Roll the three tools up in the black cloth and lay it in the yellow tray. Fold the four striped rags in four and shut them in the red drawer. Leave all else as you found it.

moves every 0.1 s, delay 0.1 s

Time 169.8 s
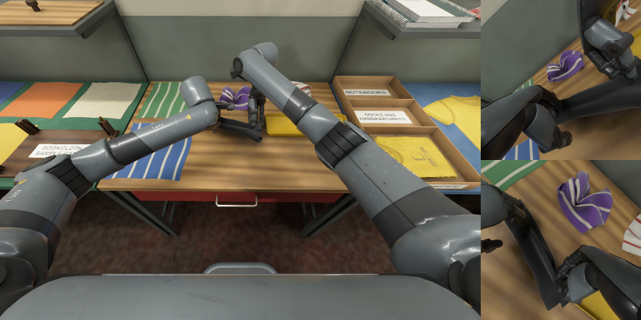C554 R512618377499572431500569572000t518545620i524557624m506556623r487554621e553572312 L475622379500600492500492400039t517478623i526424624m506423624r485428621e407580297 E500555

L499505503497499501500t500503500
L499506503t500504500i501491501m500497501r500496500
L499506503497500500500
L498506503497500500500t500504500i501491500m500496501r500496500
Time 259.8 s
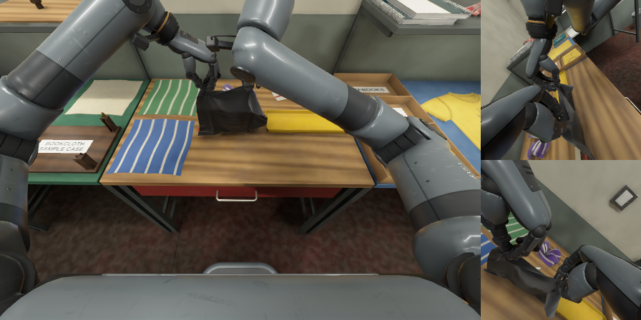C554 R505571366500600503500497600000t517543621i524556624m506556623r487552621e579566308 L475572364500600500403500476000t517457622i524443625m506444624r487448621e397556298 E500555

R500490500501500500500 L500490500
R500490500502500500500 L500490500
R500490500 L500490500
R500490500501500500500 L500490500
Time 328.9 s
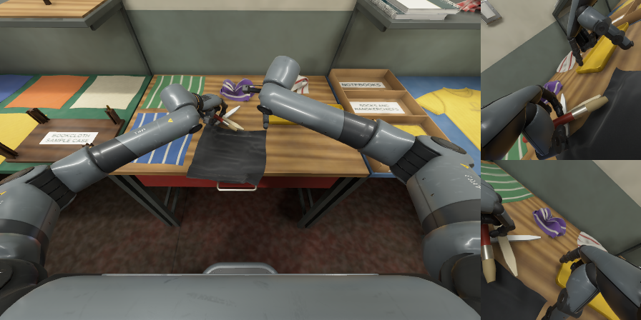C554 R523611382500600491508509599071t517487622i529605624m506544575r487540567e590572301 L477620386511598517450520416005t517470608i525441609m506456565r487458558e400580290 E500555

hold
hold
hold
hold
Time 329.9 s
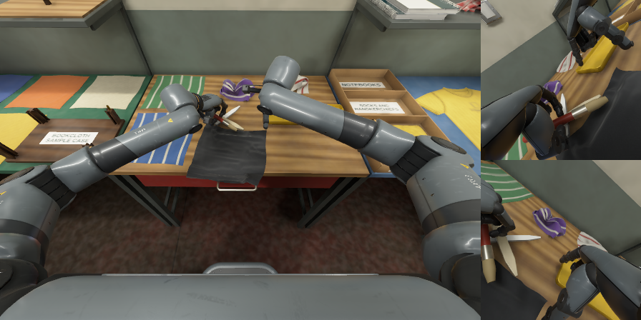C554 R523611382500600491508509599071t517487622i529605624m506544575r487540567e590572301 L477620386511598517450520416005t517470608i525441609m506456565r487458558e400580290 E500555

hold
hold
hold
hold
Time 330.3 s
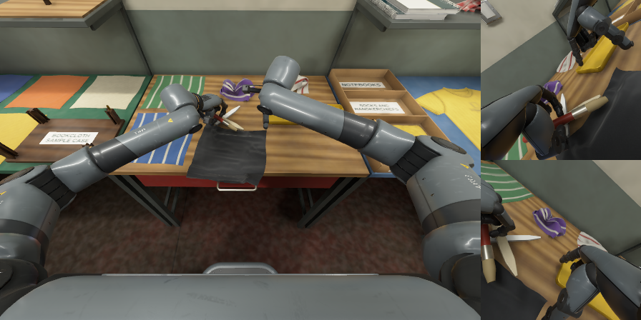C554 R523611382500600491508509599071t517487622i529605624m506544575r487540567e590572301 L477620386511598517450520416005t517470608i525441609m506456565r487458558e400580290 E500555

hold
hold
hold
hold
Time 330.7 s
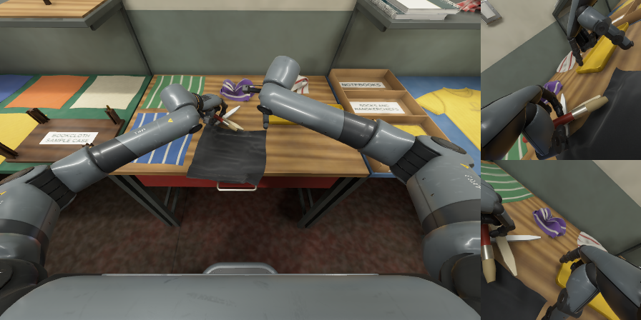C554 R523611382500600491508509599071t517487622i529605624m506544575r487540567e590572301 L477620386511598517450520416005t517470608i525441609m506456565r487458558e400580290 E500555

hold
hold
hold
hold
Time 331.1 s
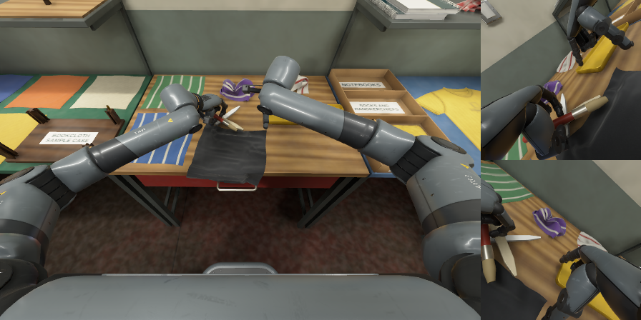C554 R523611382500600491508509599071t517487622i529605624m506544575r487540567e590572301 L477620386511598517450520416005t517470608i525441609m506456565r487458558e400580290 E500555

hold
hold
hold
hold
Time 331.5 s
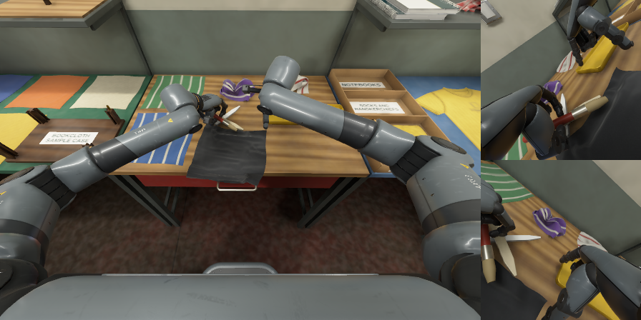C554 R523611382500600491508509599071t517487622i529605624m506544575r487540567e590572301 L477620386511598517450520416005t517470608i525441609m506456565r487458558e400580290 E500555

hold
R499500500500501500500t500503501i500497501 L497498499500499500500
L494496498499498500500
R497499500501502500500 L490494497498497501500
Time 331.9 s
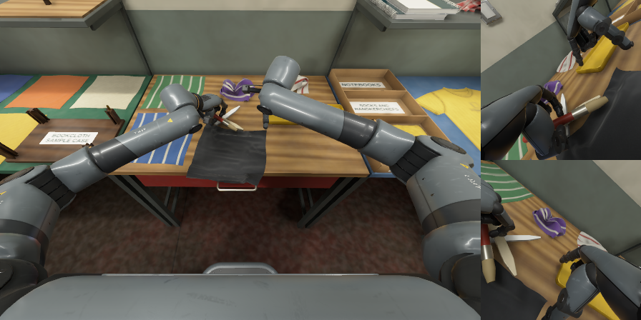C554 R523611382500600491509509599070t517488622i529605624m506544575r487540567e589572301 L477620386511598517450520416005t517470608i525441609m506456565r487458558e399580290 E500555

R496499501501503500500t500504501i500497500 L486493497498496501500
R494500501501503500500i500497500 L484492496498496501500
R494500502501504500500t500505501i500497500 L483492495497495501500
R493500502501504500500t500505501i500497501 L482492496497495502500
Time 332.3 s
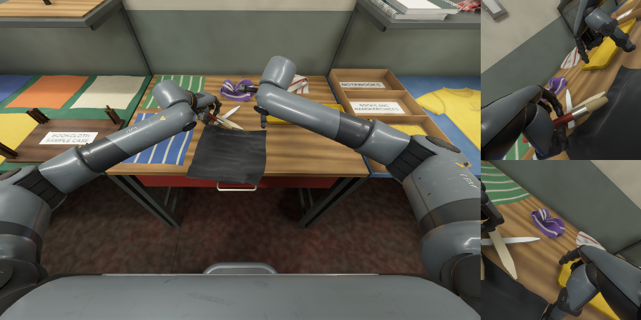C554 R521611382499600492513508599063t517492623i528600625m506544575r487540567e588572302 L471617384508598515454518413005t517470608i525441609m506456565r487458558e396578288 E500555

R492500501500504500500t500508501i500493501m500500498r500501498 L482492496498495502500
R491500502501504500500t500502500i500498500m500499500r500501500 L482494495498495501500
R490500502501504500500t500502500i500497500m500500499r500500499 L483495495497496501500
R490500502501504500500t500499499i500501499m500500501r500500501 L482495495497496501500
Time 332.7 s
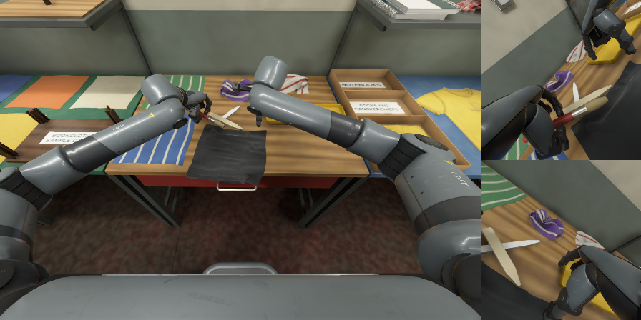C554 R518611383499600494519507598054t517499624i528594626m506544574r487541566e584573304 L463614382505599512461513409005t517470608i525441609m506456565r487458558e392576286 E500555

R490500502501505500500t500503500i500497500 L482496495498495501500e490491493
R490500502501505500500t500503500i500496500 L481498495498495501500
R488500503501505499500t500504499i500495499 L481499495498496501500
R487502503501505499500t500504498i500496498 L481499494498496501500
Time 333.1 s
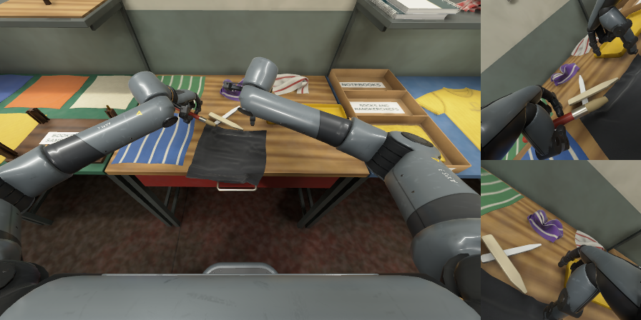C554 R513611384498600495526505596051t517500624i528592625m506544575r487541567e579573306 L455612380503600509467510406005t517470608i525441609m506456565r487458558e388572283 E500555

R486503503501505500500t500504495i500495493 L481498495498495501500
R485503503501505500500t500505493i500496493 L481499495497495500500
R484504503501505500500t500504493i500496493 L481499494498496500500
R482505503501505500500t500504493i500496494 L480498494498496501500
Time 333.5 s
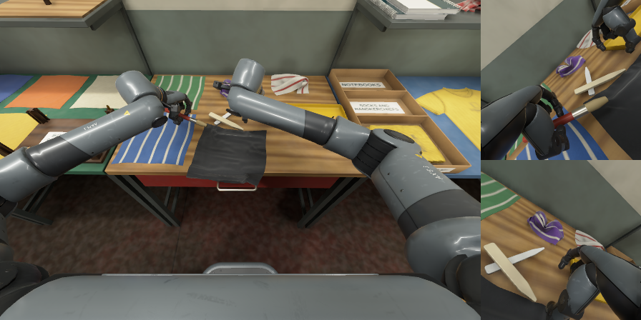C554 R507613386499600496533504594041t517507619i527584619m506544575r487541567e572574308 L447612377502600506474506404005t517470608i525441609m506456565r487458558e385570279 E500555

R481506503501506499500t500502500i500498500 L480499494498496501500
R481506504501506499500t500505500i500496499m500500498r500500498 L480499494498496500500
R480506504501506500500t500505494i500496494m500500501r500499500 L480499494498496500500
R479507504501506500500t500503493i500497493m500500501e474496504 L480499494498496501500
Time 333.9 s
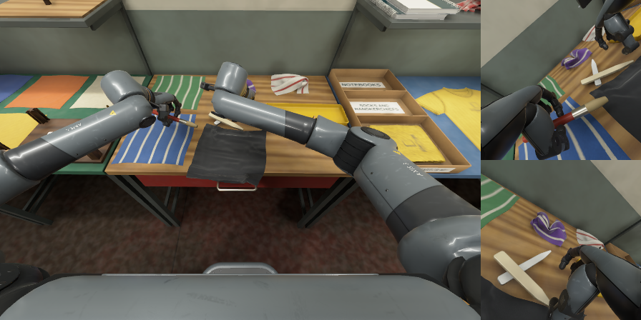C554 R499615388499600498541503591034t517511615i527580615m506544574r487541566e561574310 L438611375501600503480504402005t517470608i525441609m506456565r487458558e381567274 E500555

R478507504501506499500t500502495i500498496m500500501r500500501 L480499494498496501500
R478507504501506500500t500503498i500496499 L481500493498496500500
R479507503501506500500t500504499i500495500 L482500494499496500500
R484505503501505500500t500501499i500499500 L485499496499497500500
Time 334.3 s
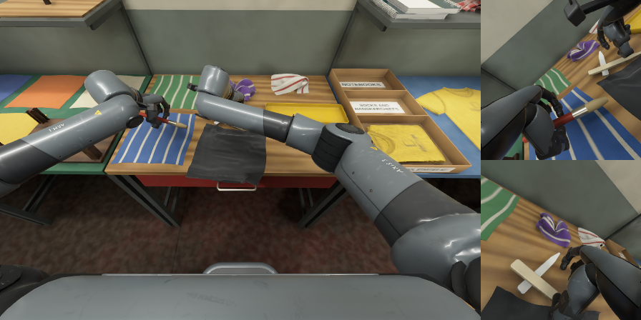C554 R490618389500600499550501587027t518516608i527575609m506544575r487540567e549572311 L429611372500600501486501401005t517470608i525441609m506456565r487458558e378564270 E500555

R489504502501503500500t500504499i500498499m500500499r500500499 L490500497499498500500
R494502501501502500500t500501500i500499500m500500499r500500499
L500500499
Rt500503500i500496500m500500498r500500499
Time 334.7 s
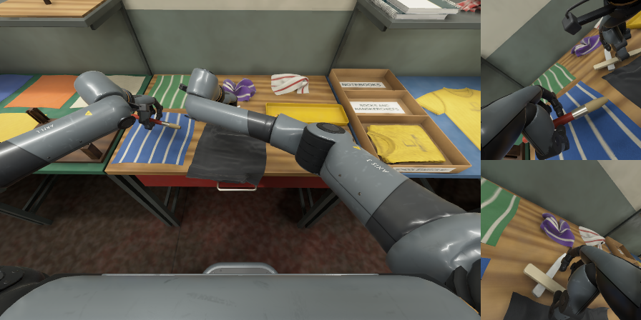C554 R484620391500600500555500584022t518520607i526572608m506544574r487540566e541571310 L424611371500600500489500401005t517470608i525441609m506456565r487458558e377562267 E500555

Rt500501500i500499500m500500501r500500501
R501501500i500501500m500500501r500500501
R501503500
R501505499500499500500i500500501
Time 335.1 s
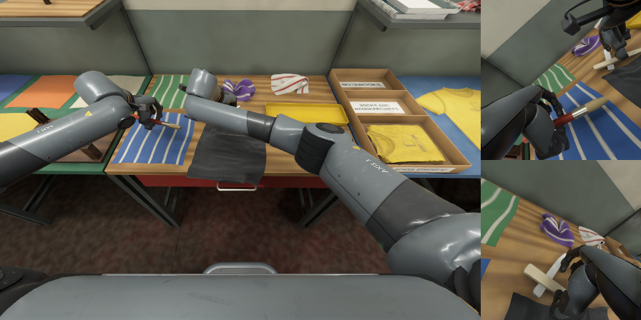C554 R484620391500600500555500584020t518521607i526571608m506544575r487540567e541571310 L424611370500600500489500401005t517470608i525441609m506456565r487458558e377562267 E500555

R502508499t500501500 L500499500
R502511499500499500500
R501512499500499500500
R501511499
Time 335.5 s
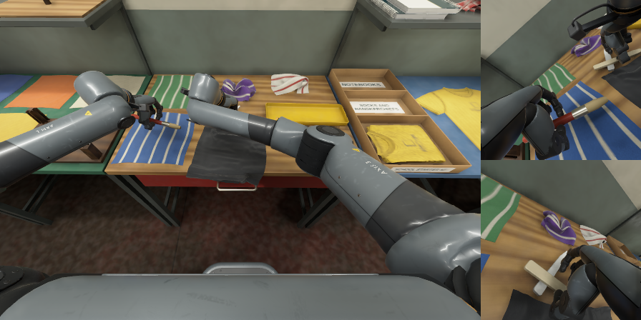C554 R485623390500600500554500584020t518521607i526571609m506544575r487540567e541573310 L424611370500600500489500401005t517470608i525441609m506456565r487458558e377562267 E500555

R501509499
R500507500
R500506500
R500505499i500501500
